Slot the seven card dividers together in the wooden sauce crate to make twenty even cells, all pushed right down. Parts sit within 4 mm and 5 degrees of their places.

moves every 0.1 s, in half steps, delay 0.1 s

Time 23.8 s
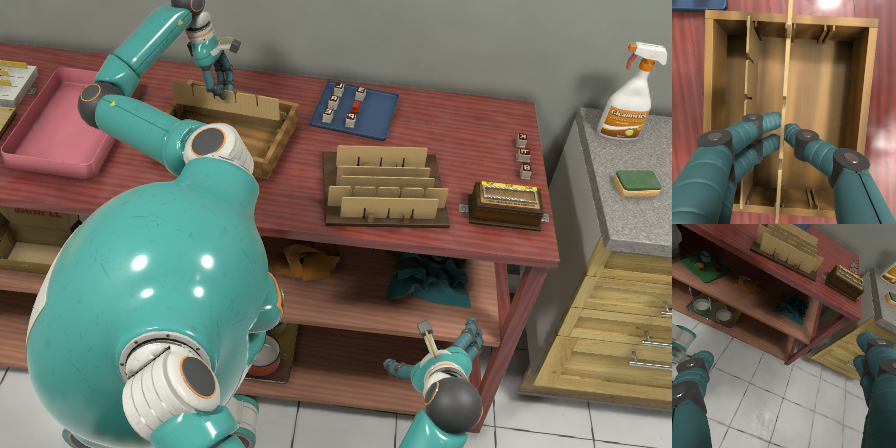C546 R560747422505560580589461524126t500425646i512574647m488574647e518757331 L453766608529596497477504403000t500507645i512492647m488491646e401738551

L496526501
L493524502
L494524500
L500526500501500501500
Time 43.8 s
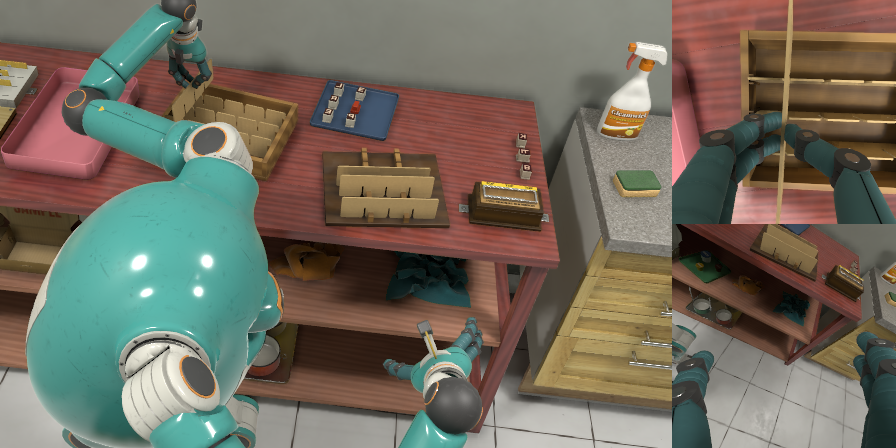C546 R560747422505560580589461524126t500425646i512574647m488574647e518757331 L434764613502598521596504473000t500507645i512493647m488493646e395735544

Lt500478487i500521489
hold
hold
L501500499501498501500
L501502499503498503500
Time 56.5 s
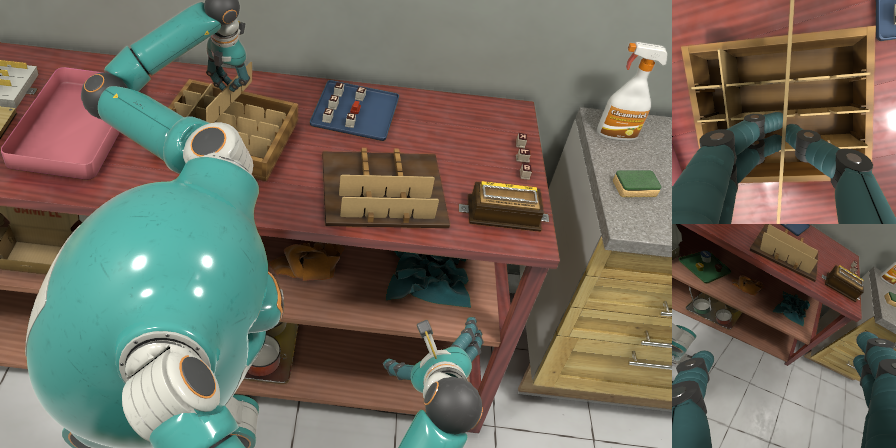C546 R560747422505560580589461524126t500425646i512574647m488574647e518757331 L452760609501598521594506468000t500507644i512493646m488493646e401733552

L462522508500488500500
L485520504501494501500
L496512501
hold
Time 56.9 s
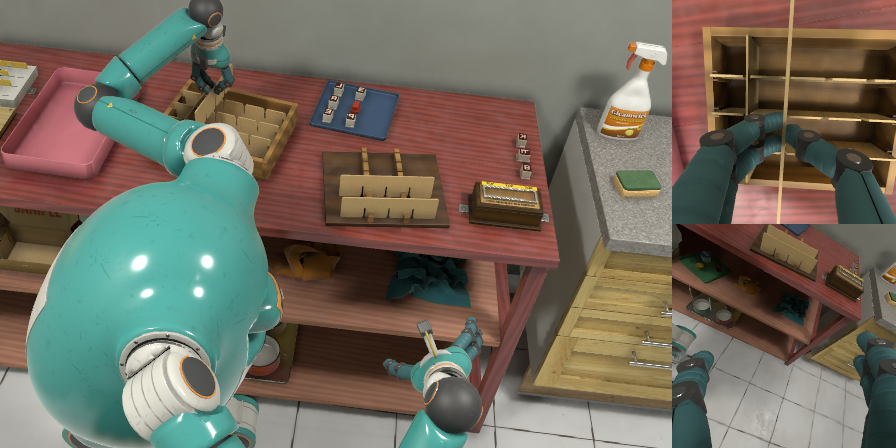C546 R560747422505560580589461524126t500425646i512574647m488574647e518757331 L447764610499598521596506474000t500507644i512493646m488493646e399737550

hold
L500506500500498497500
L499514501501496496500
L497518500501498496500
L500520500
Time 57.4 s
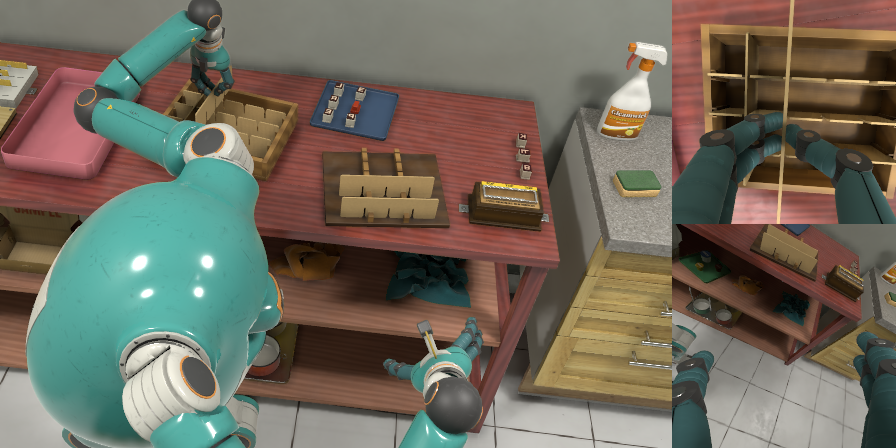C546 R560747422505560580589461524126t500425646i512574647m488574647e518757331 L447766610501598521597505475000t500507644i512493646m488493646e399739548

L500522500
L500522500
L500522500
L500526500
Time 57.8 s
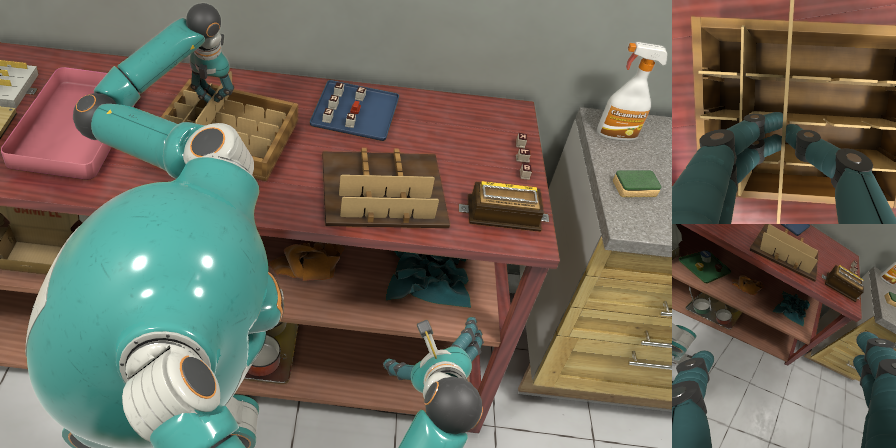C546 R560747422505560580589461524126t500425646i512574647m488574647e518757331 L447771610501598522597504475000t500507644i512493646m488493646e399741547

L500528500
L500528500
L500526500
L500522500
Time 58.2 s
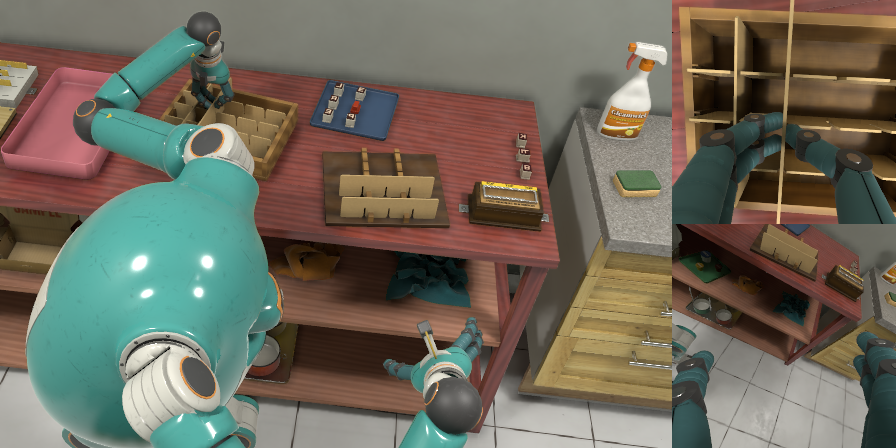C546 R560747422505560580589461524126t500425646i512574647m488574647e518757331 L447776610501598522597504475000t500507644i512493646m488493646e399744546

L500514500
hold
L500506500
hold
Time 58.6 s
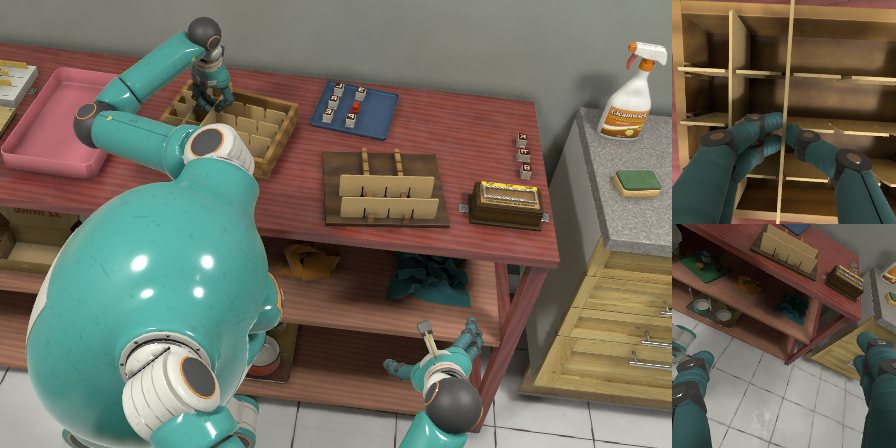C546 R560747422505560580589461524126t500425646i512574647m488574647e518757331 L447777610501598522597504475000t500508645i512493647m488492646e399745546

Lt500483491i500514493m500514493
L500502500t500494497i500505498m500505498
L500500500t500501500i500499500m500499500
L500498500t500502500i500498500m500498500
Lt500503500i500497500m500497500
L500498500t500504500i500496500m500496500
L497494500t500513500i500488500m500488500
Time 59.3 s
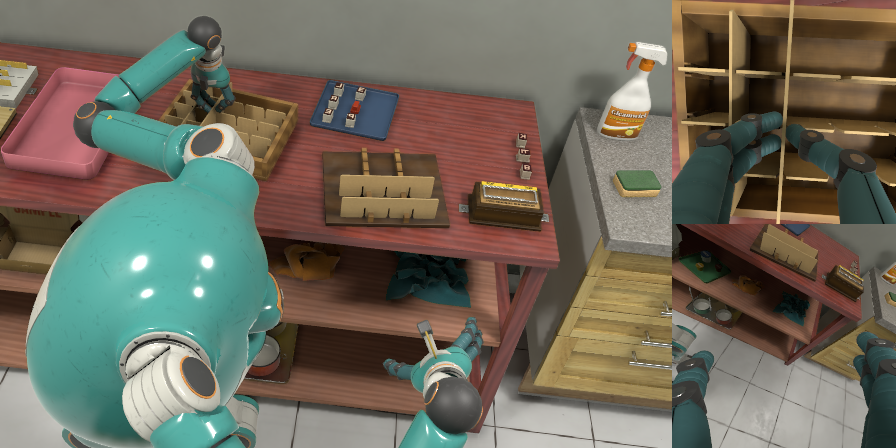C546 R560747422505560580589461524126t500425646i512574647m488574647e518757331 L447777610501598521597504475006t500512645i512489647m488489646e399744546

L496488501t500520501i500480500m500480501
L493484502t500520501i500479500m500479501e499500499
L492482503
L490482502500500497500t500507500
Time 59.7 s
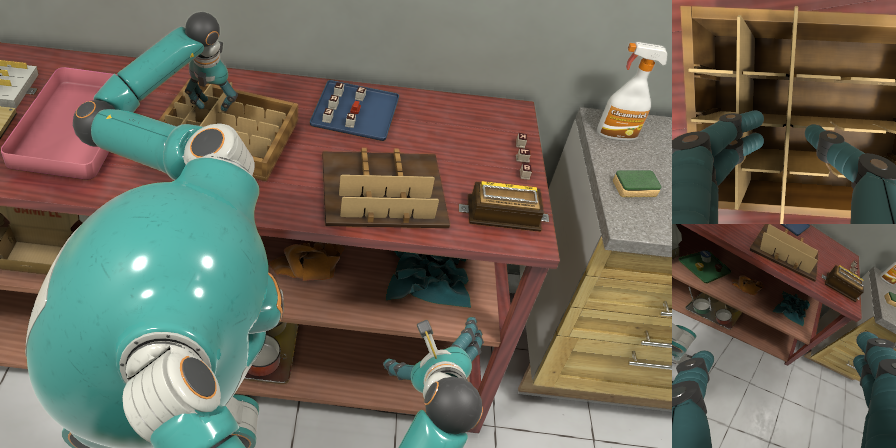C546 R560747422505560580589461524126t500425646i512574647m488574647e518758331 L445774610502598522597504475048t500533646i512468647m488468647e399744546

L489482503
L486486503
L486492503499500499500
L485498504
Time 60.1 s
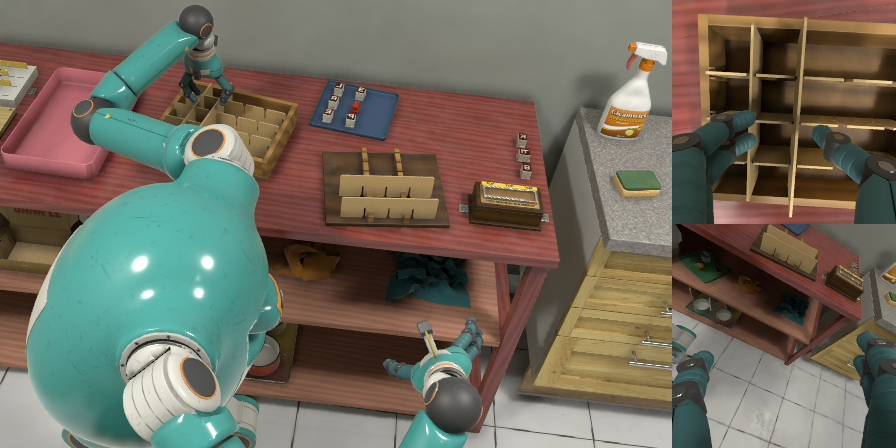C546 R560747422505560580589460524126t500425646i512574647m488574647e518757331 L442771611503598521597502475052t500535646i512466647m488466647e398742545

L485500504500500497500
L486500503500500497500
L489500503
L489502503
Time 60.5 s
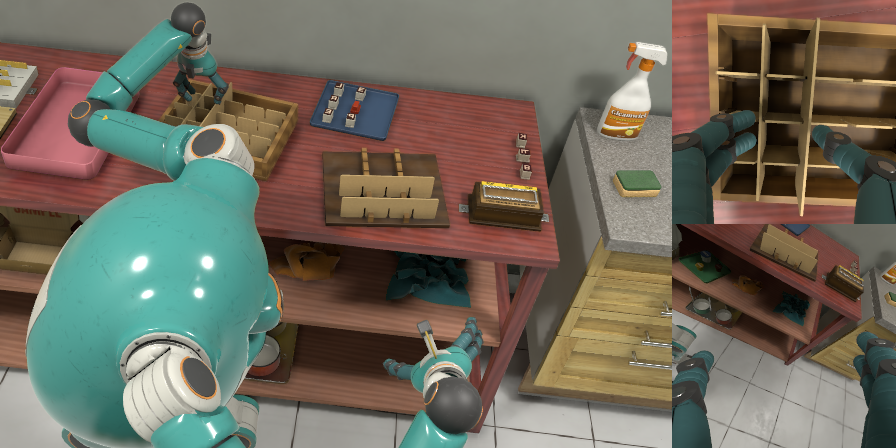C546 R560747422505560580589461524126t500425646i512574647m488574647e518757331 L440771611505598521597501475052t500535646i512466647m488466647e397742544

L492504503
L493504502499500499500
L497504500
L500508500
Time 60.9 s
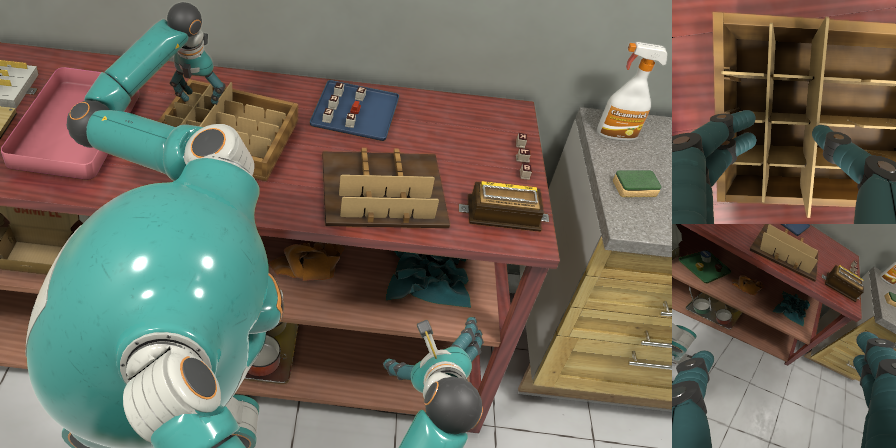C546 R560747422505560580589461524126t500425646i512574647m488574647e518757331 L438772612505598520597500475052t500535646i512466647m488466647e397742543

L500520500
L500530500
L500534500
L500534500
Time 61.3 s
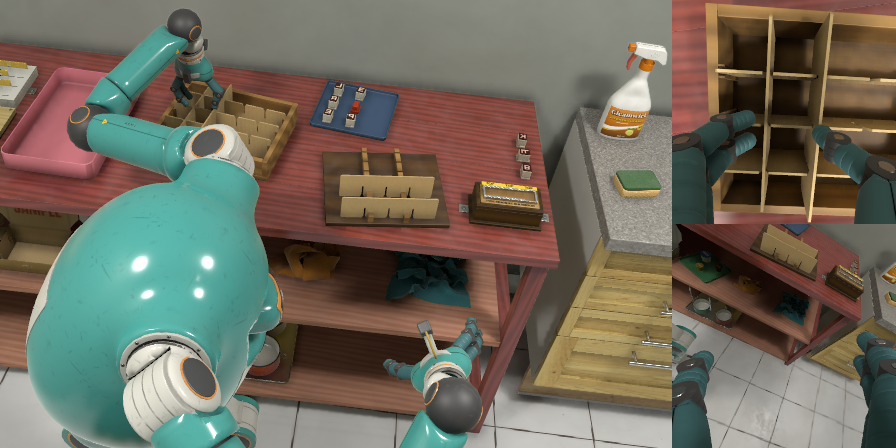C546 R560747422505560580589461524126t500425646i512574647m488574647e518757331 L438777612505598520597500475051t500535645i512466647m488466647e397745542

L500522500
hold
hold
L500504500t500502501
L500490500500500503500e501500504
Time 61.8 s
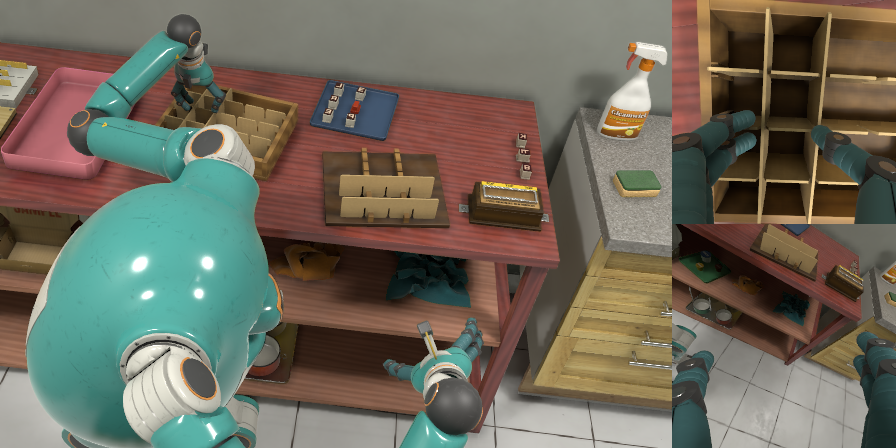C546 R560747422505560580589461524126t500425646i512574647m488574647e518757331 L438778612506598521597499475051t500534645i512466647m488466647e397746541

L503468500t500502501
L513446501501504501500t500496501i500504500m500505500
L540446502501510504500t500488500i500512500m500513500
L569456503502518507500t500487500i500512500
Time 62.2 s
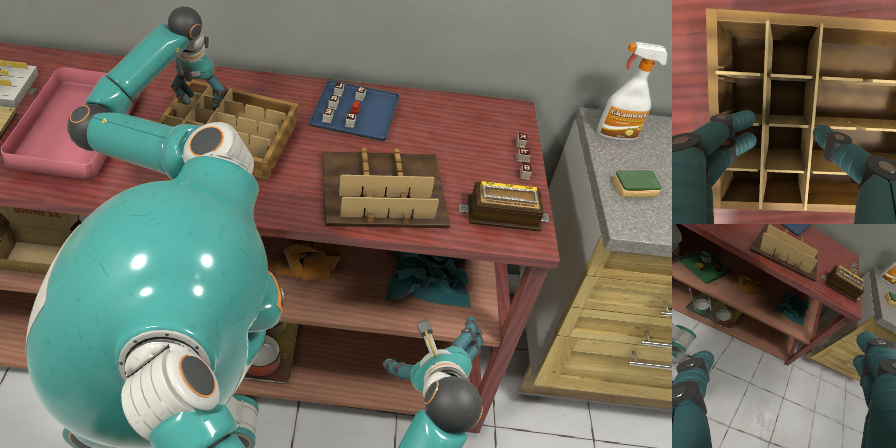C546 R560747422505560580589461524126t500425646i512574647m488574647e518757331 L442769612505598521596501472044t500531646i512470647m488471647e398741546

L591474502503524511500t500486500i500512500m500513500e535474559
L599488499506526517500t500494499i500505499m500502499e542476563
L600496494509528520500t500492497i500506498m500507498e546476562
L597500489510528521500t500495500i500503500m500504500e553476560
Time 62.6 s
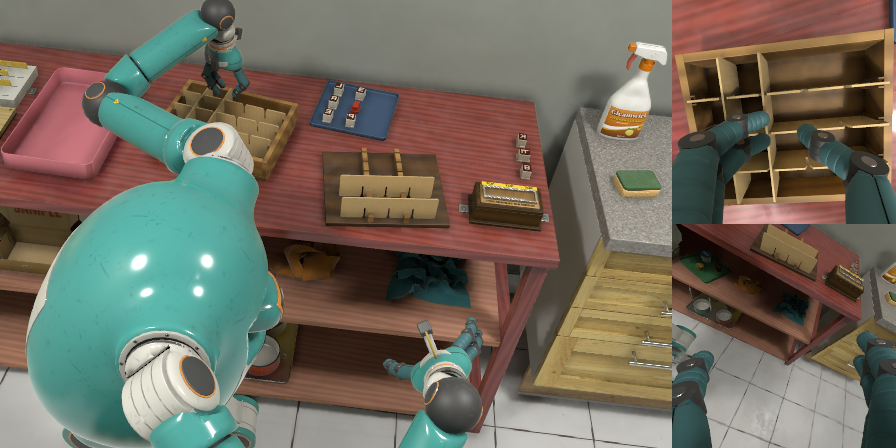C546 R560747422505560580589460524126t500425646i512574647m488574647e518757331 L460765612500597524589511457022t500520646i512480646m488480647e406735559

L597502486512528520500i500503500
L596500482513528518500t500499501i500503501m500503501
L599500476512528514500t500497499i500502500m500503499
L600502472509530511500t500500499i500502501m500501500
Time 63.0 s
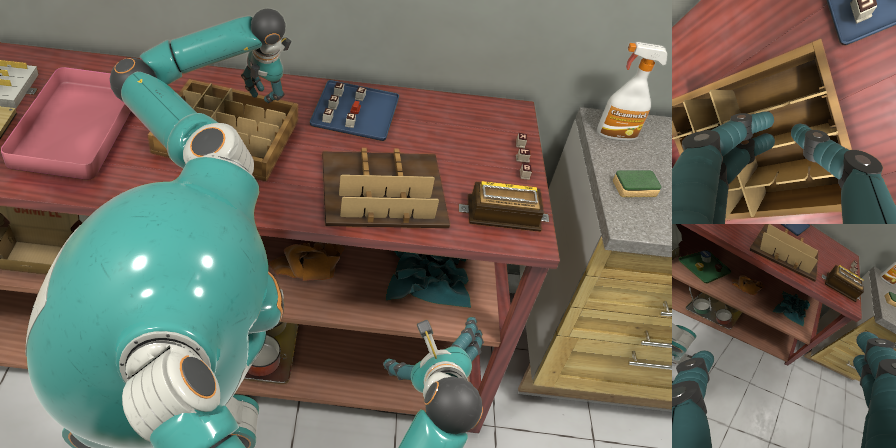C546 R560747422505560580589460524126t500425646i512574647m488574647e518757331 L481765609491594534575528441014t500515646i512484646m488485647e420729571

L599500468506532506500t500501500i500502500
L596500462501532501500
L593500456499532499500
L591500452497532497500
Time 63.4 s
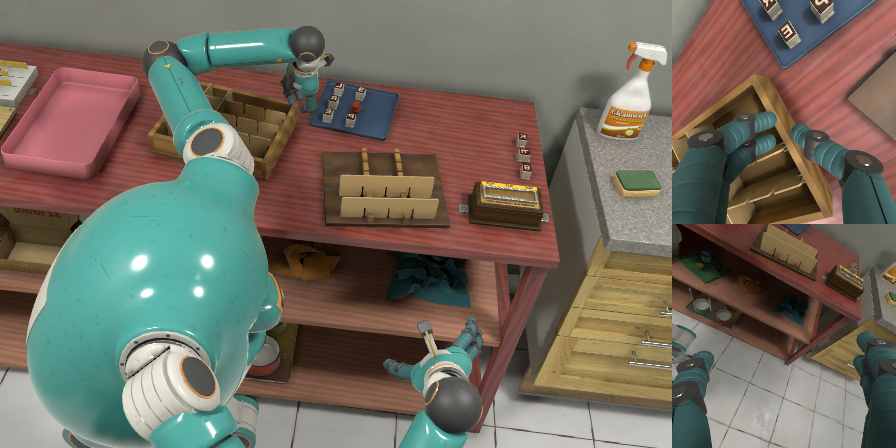C546 R560747422505560580589461524126t500425646i512574647m488574647e518757331 L506765600497592538556533424013t500515645i512486647m488485647e434725579

L588500446493532496500
L584500445489530495500
L578498445483528492500
L574498444479528490500
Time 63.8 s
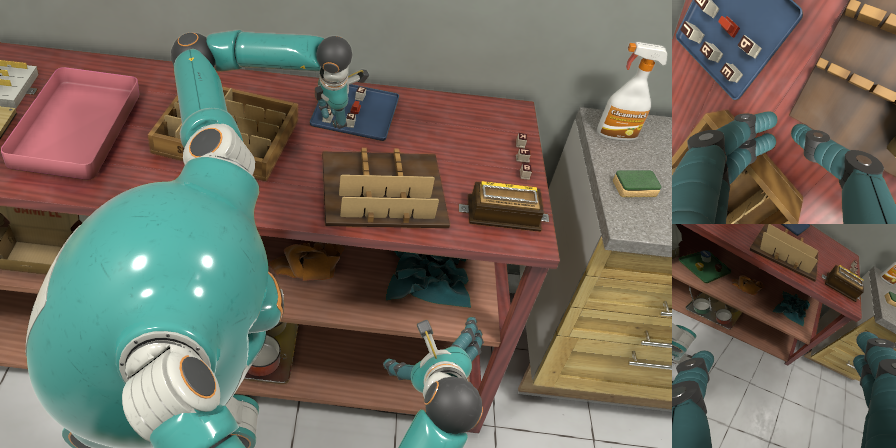C546 R560747422505560580589461524126t500425646i512574647m488574647e518757331 L525765588509595530538525411013t500515645i512486647m488485647e448724583

L570498442476528490500
L567500440477528492500
L566502435479526493500
L563504433480526495500
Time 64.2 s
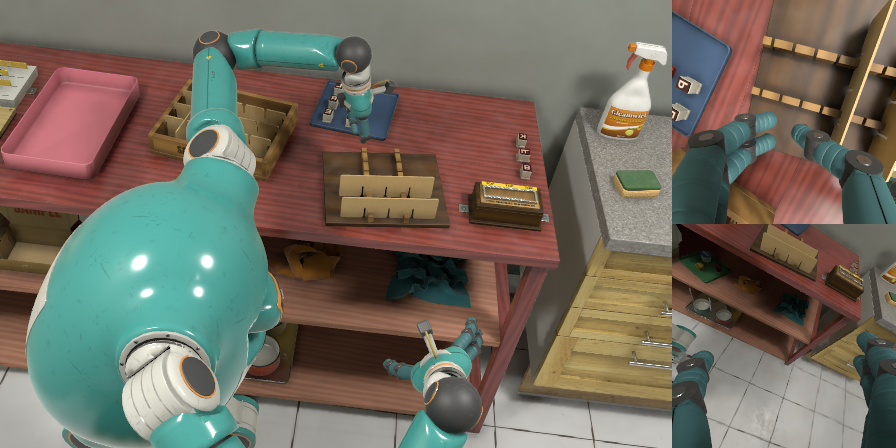C546 R560747422505560580589461524126t500425646i512574647m488574647e518757331 L538765576518597513521509403013t500516645i512486647m488485647e458723585

L554506438486522497500
L542510449492518500500
L526512467496512499500
L514512483499506499500
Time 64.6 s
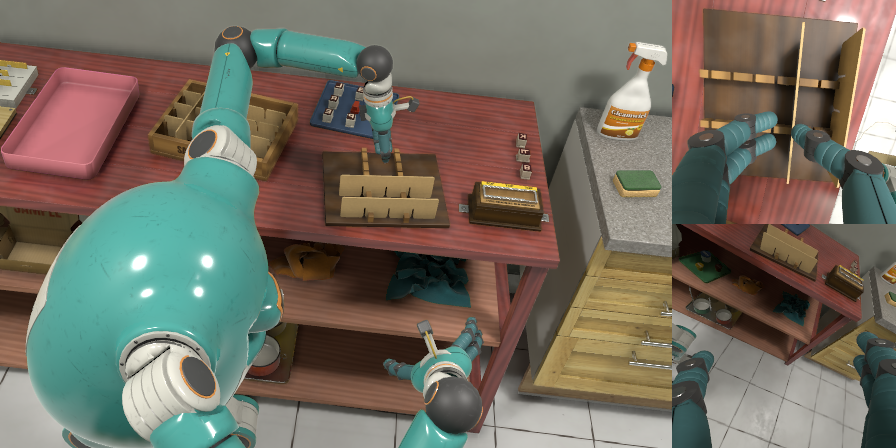C546 R560747422505560580589461524126t500425646i512574647m488574647e518757331 L549767562521598501506500400013t500516645i512486647m488485647e468719585

L504508493
hold
hold
L500514500
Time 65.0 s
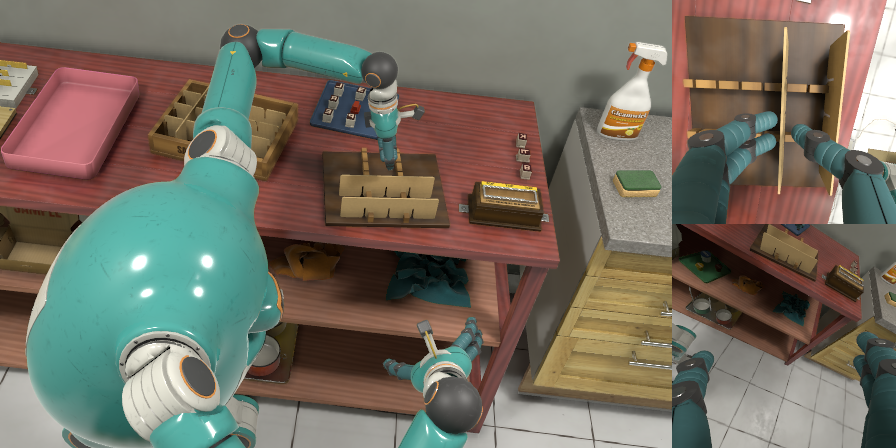C546 R560747422505560580589461524126t500425646i512574647m488574647e518757331 L550768561521598501505500400013t500516645i512486647m488485647e468719585

L500528500
L499542501
L501550501
L500546500
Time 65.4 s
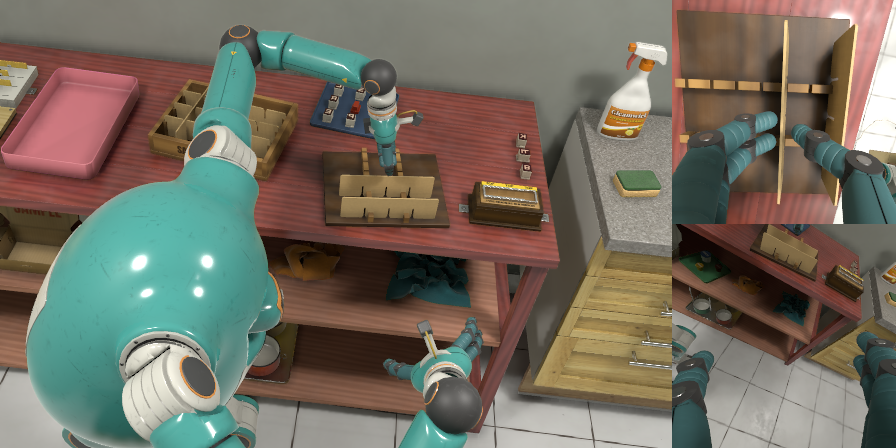C546 R560747422505560580589461524126t500425646i512574647m488574647e518757331 L550775561521598501505500400013t500516645i512486647m488485647e468720585

L500532500t500496500i500504500m500505500
L500518500i500505500m500506500
L500508500t500495500i500505500m500506500
Lt500495500i500505500m500506500
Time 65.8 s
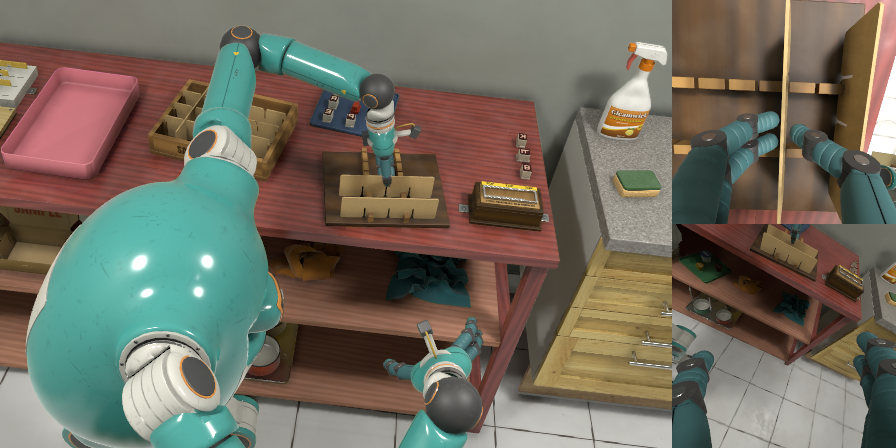C546 R560747422505560580589461524126t500425646i512574647m488574647e518757331 L550782562521598501505500400005t500512645i512490647m488490647e468720585

Lt500495500i500505500m500506500
Lt500498500i500505500
Lt500492496i500506497m500507496
Lt500482490i500512493m500514492
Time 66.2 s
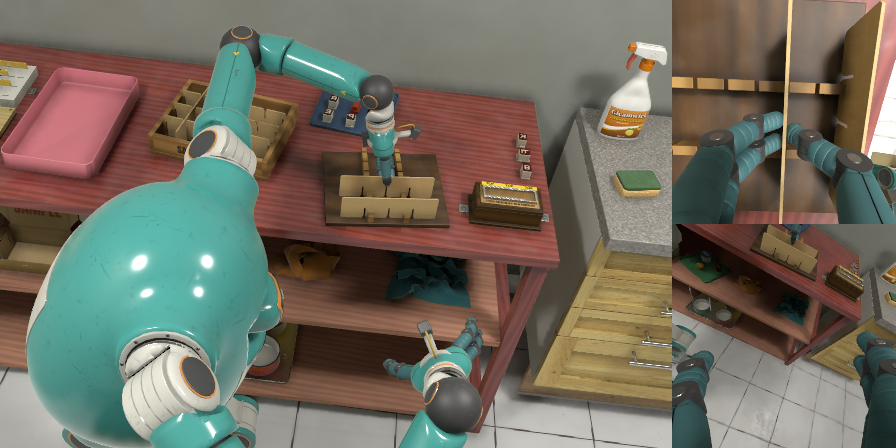C546 R560747422505560580589461524126t500425646i512574647m488574647e518757331 L550782561521598501505500400000t500510646i512493647m488494647e468720585

L500490500t500476485i500517490m500519489
L500476500m500518490e497494500
L500454500t500477487i500518491m500519490e497492500
L499436501
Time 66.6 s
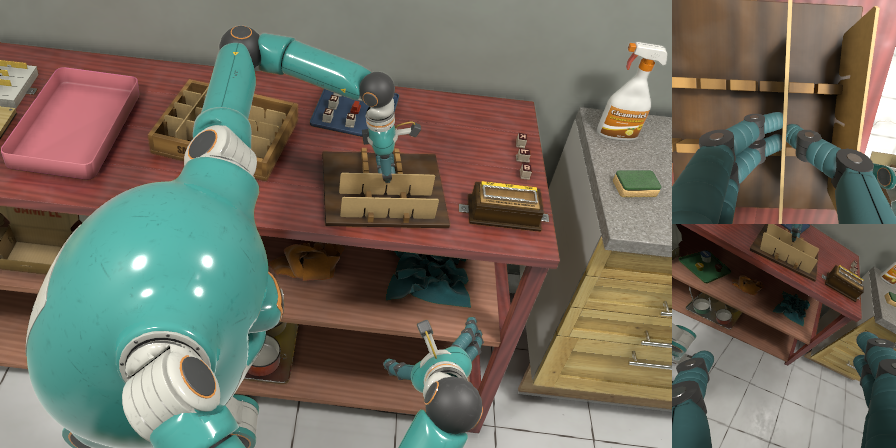C546 R560747422505560580589460524126t500425646i512574647m488574647e518757331 L550778562521598501505500400000t500508644i512493646m488494646e468719585

L494422506500498500500
L485420513500494500500
L459442533504482501500
L434466550509470503500
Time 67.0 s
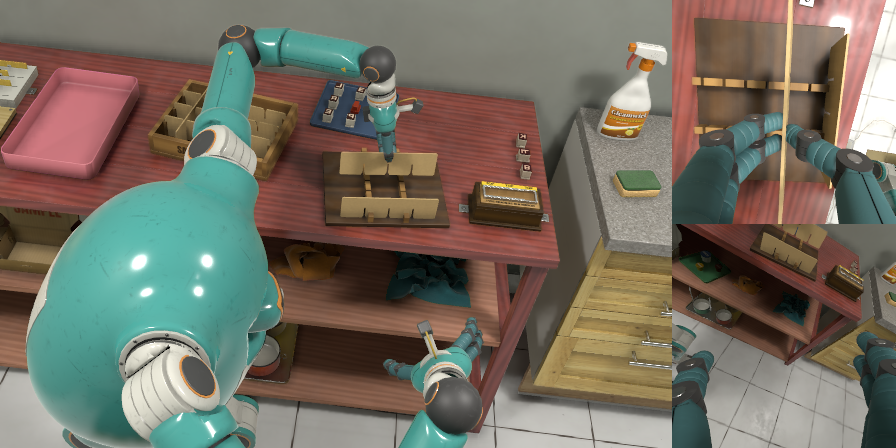C546 R560747422505560580589461524126t500425646i512574647m488574647e518757331 L546761565521598503511501401000t500508644i512494646m488494646e465721585

L422486558511466503500e433524497
L419496558513464504500e432516492
L419500555511464505500e429494487
L419500552511464505500e429492484
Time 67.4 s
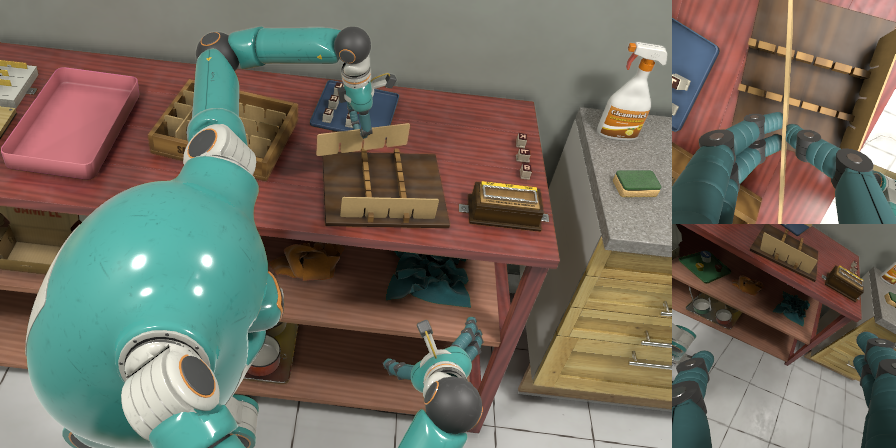C546 R560747422505560580589461524126t500425646i512574647m488574647e518757331 L528759578516597516537509408000t500508644i512494646m488494646e450724584

L416500552509462506500e430506483
L412500551504462504500e432514478
L407502549503462503500e425510471
L406502545501462501500e419488463
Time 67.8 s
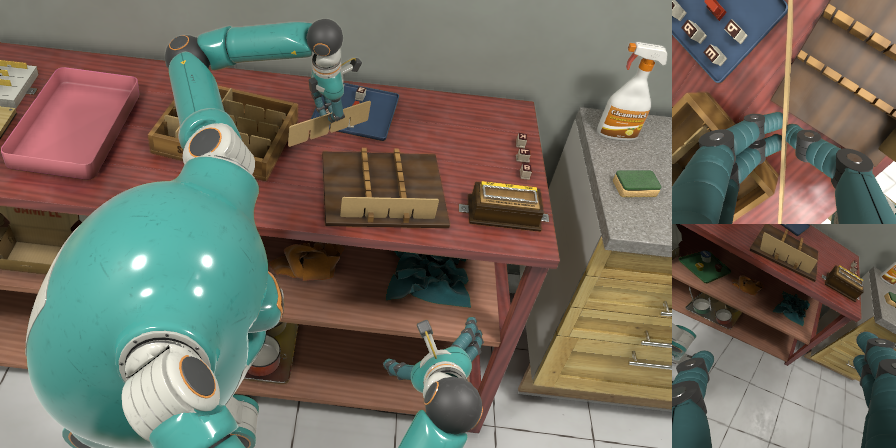C546 R560747422505560580589461524126t500425646i512574647m488574647e518757331 L511759588508597523559514420000t500508644i512494646m488494646e434726579

L404500544500462500500e423484459
L404498541499462499500
L404500538496462496500
L403500537494462494500
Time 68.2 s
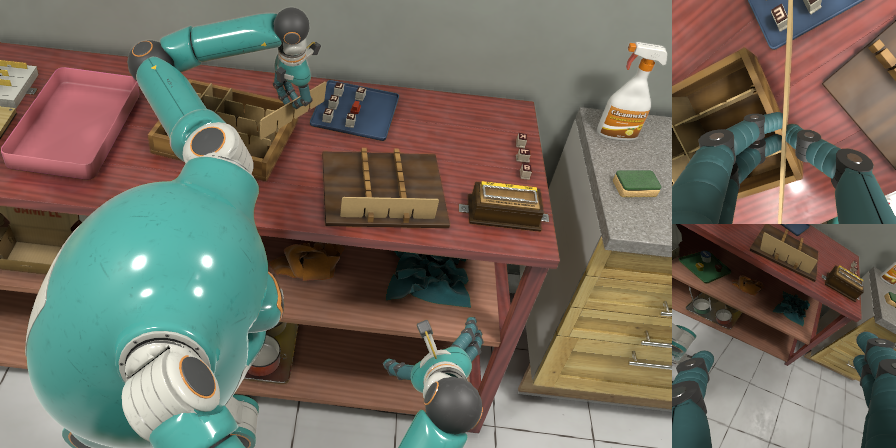C546 R560747422505560580589461524126t500425646i512574647m488574647e518757331 L487759599502597523581512443000t500508644i512494646m488494646e417726569

L401502532496464493500
L403504528496466493500
L415512524497468494500
L432520518500474497500
